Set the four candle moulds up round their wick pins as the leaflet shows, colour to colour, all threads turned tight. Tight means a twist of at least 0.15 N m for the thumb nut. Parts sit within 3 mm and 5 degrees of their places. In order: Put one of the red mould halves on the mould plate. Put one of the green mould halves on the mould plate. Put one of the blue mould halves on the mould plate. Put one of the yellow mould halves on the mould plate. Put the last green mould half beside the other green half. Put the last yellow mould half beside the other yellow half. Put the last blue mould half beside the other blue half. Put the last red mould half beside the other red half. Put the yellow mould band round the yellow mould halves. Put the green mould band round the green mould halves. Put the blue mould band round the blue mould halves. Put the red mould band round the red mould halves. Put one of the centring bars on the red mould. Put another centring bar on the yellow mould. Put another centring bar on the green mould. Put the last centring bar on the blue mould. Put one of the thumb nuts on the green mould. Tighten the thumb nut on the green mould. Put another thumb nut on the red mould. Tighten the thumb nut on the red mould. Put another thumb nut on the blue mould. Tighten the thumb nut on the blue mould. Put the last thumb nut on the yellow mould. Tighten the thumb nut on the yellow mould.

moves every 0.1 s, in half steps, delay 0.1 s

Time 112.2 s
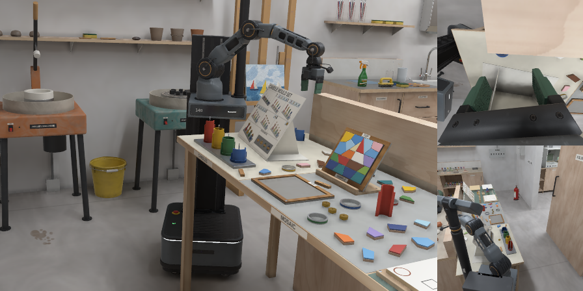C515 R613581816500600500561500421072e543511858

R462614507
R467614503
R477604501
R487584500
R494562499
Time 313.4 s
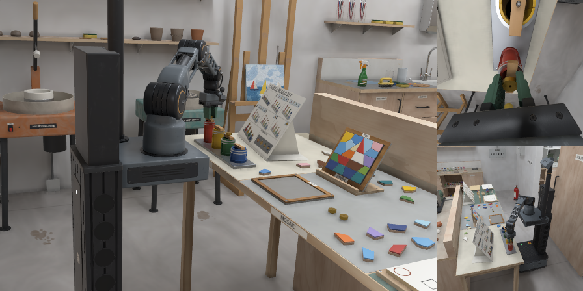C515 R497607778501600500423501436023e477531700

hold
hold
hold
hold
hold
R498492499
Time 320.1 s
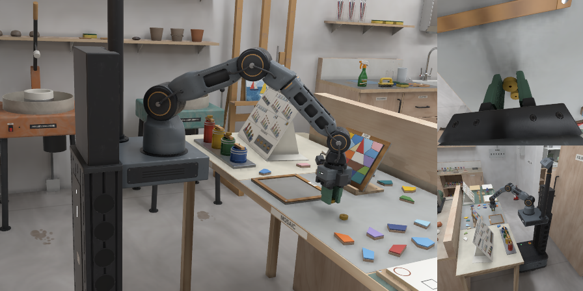C515 R594629598500600500589500545024e529530614

R448472590500474500500
R441472598500470500500
R442474600500466500500
R440474604502464501500
R438476603501464503500
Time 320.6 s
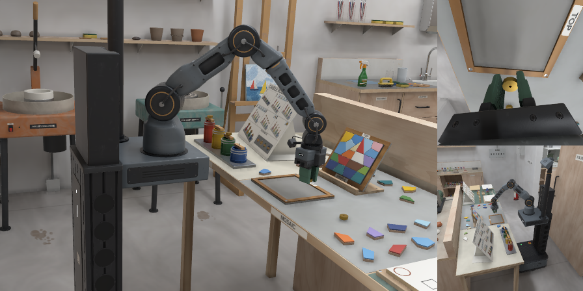C515 R581623621501600499576500565024e520514627

R437476600499464502500
R436480599500464500500
R435484601502462501500
R432488602502462501500
R433490600502462501500
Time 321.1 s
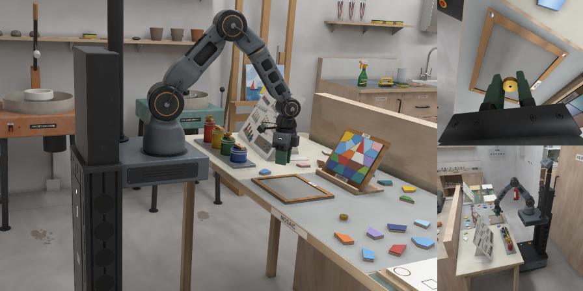C515 R563617650501600499549501587024e509503640

R433490600502462501500
R435490601502464501500
R436490604499464502500
R436492604499466502500
R436492604502466501500
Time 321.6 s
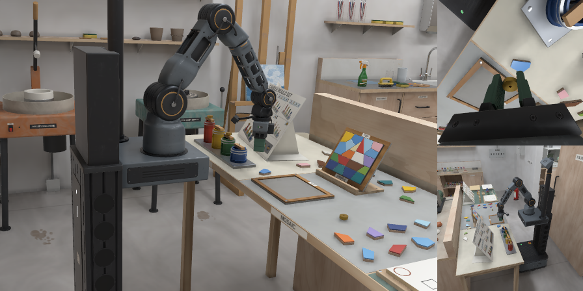C515 R543614681501600499512501599024e498499652

R437492600502468501500
R443494594502472501500
R450498585502478501500
R465504561502486501500
R479510539500492500500
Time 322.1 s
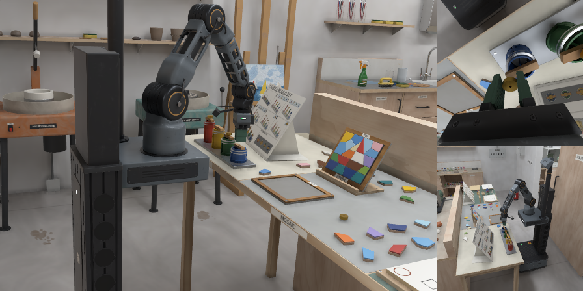C515 R527613706501600499487501599024e490499663

R490510519
hold
R502498501502500501500
R503498499
hold
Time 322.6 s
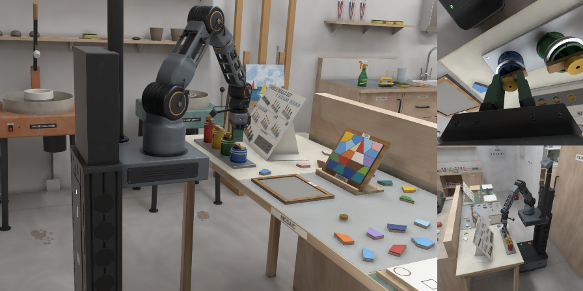C515 R525614709501600500484500599024e490501666

hold
R504502500
R508506502
R509506500
R509506500
R508506502
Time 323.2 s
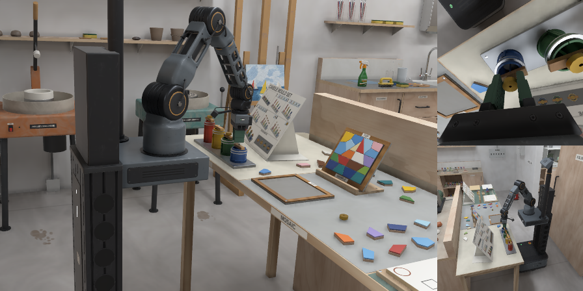C515 R526615709500600500484500599024e491502667

R504508502
R500510500
R500512500
R500514500
R500500500
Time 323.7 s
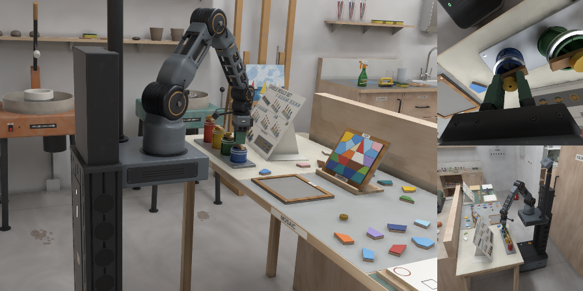C515 R528616710501600500484500599024e492503668

hold
hold
hold
hold
hold
hold
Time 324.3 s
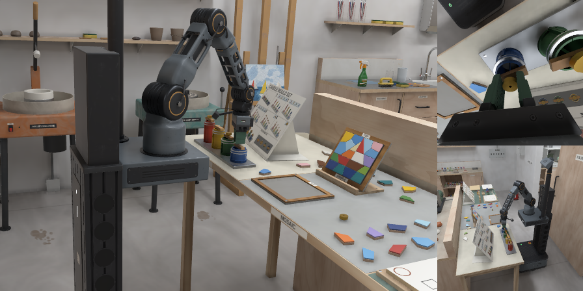C515 R528616710501600500484500599024e492503668

R500502500
R500504500
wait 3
R499504497
R498504499
R499504502
R502504501
hold
R501504498
hold
R504504497
R502504496
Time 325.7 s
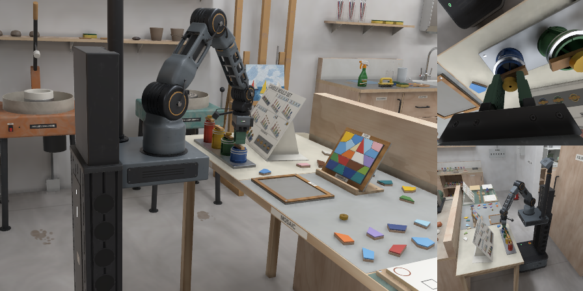C515 R528616710501600500484500599024e492503668

R497504496
hold
R495504497
R496504500
R495504502
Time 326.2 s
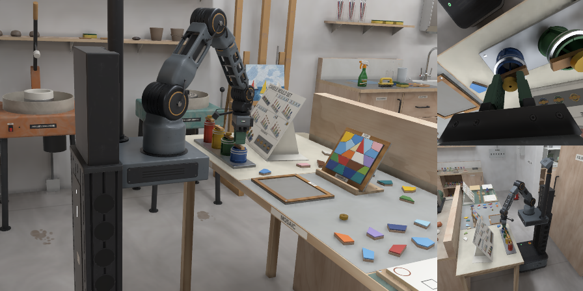C515 R528616709501600500484500599024e492502668

R502502501
hold
R500502500
R500504500
R500504500
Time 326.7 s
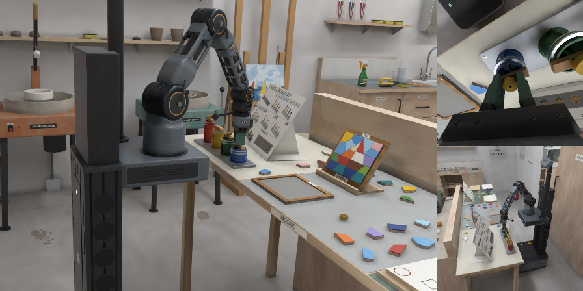C515 R527617709500600500484500599024e492503668

R500504500
R500506500
hold
hold
hold
hold
R500504500
hold
R500500500
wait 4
R500500500500500500511
hold
hold
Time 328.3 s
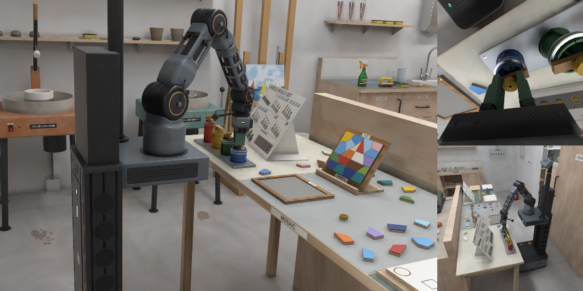C515 R527618709500600500484500599024e492503668

hold
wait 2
R500498500
R500494500
R502492501
R503496499
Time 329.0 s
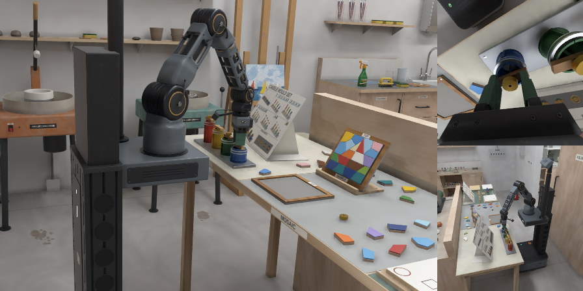C515 R527617709501600500484500599035e492503668

R503502499
R502508501
R502510501
hold
hold
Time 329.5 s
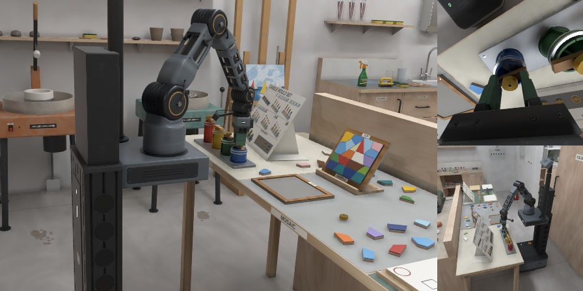C515 R528618709500600500484500599035e493503668

R498500499500500500465
hold
R500500500
hold
hold
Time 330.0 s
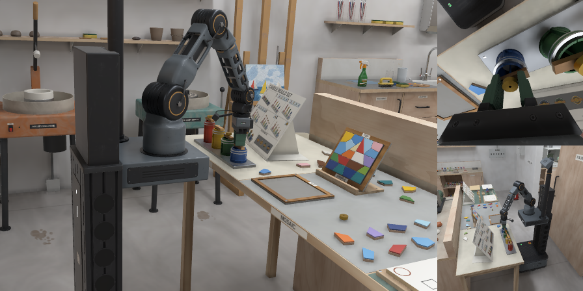C515 R528618709500600500484500599027e493503668

hold
R500500500500502500500
R500500500500536500500
R500500500500580500500
R500500500500604500500
R500500500500608500500
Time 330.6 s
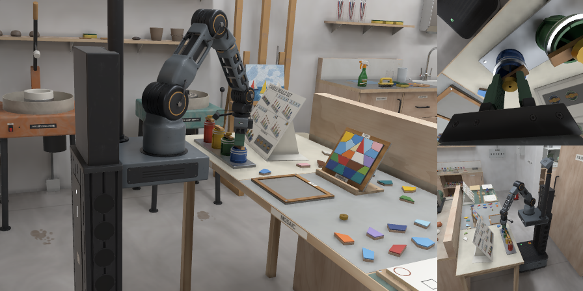C515 R528618709500600500514500599024e493503668

R500500500500608500500
R500500500498606499500
R500500500498608499500
R500500500500608500500
R500498500500608500500
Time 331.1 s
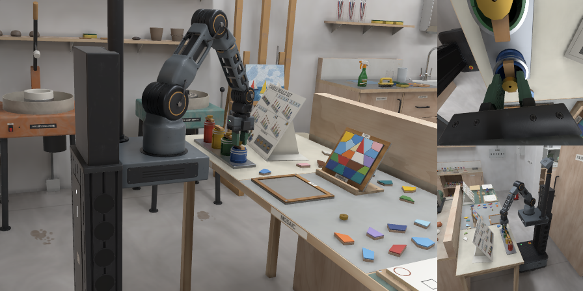C515 R528618709500600500588500548024e493503668

R500498500500608500500
R500498500500606500500
R500498500497608501500
R500498500497608501500
R500498500500606500500
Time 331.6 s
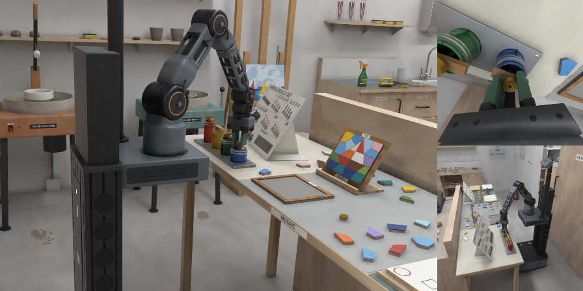C515 R528618709500600500580500441024e493504669

R500498500501606498500
R500498500498608499500
R500498500498608499500
R500498500498606499500
R500498500498608499500
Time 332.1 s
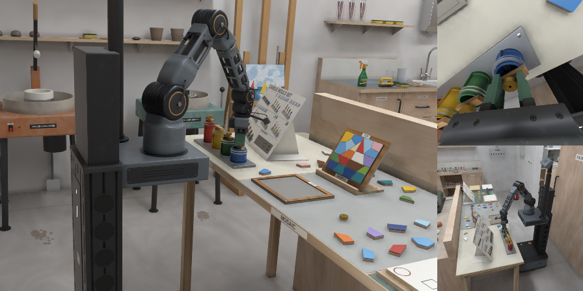C515 R528618709500600500491500400024e493504668

R500498500498610499500
R500498500498608499500
R500498500498608499500
R500498500497608501500
R500498500499608502500
